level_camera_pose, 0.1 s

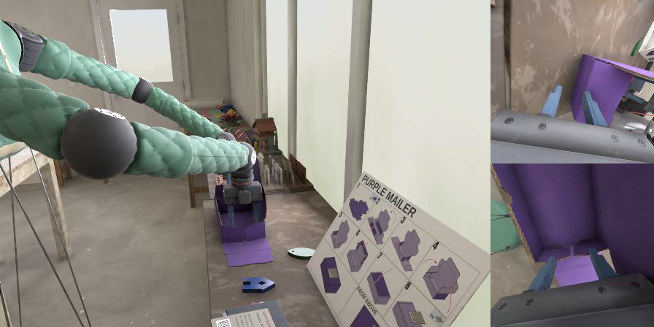R -23 489 994, 0 100 0, 98 0 18, 63. L -72 499 1278, 11 78 -62, 13 -63 -76, 39. Base. Camera 560, -1 29 96, 100 4 0
R494622498500600500598500518063 L482625569511578438513437424039 B500500500

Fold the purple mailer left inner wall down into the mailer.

R494625498500600500598500518063 L483624566512572432512431429050
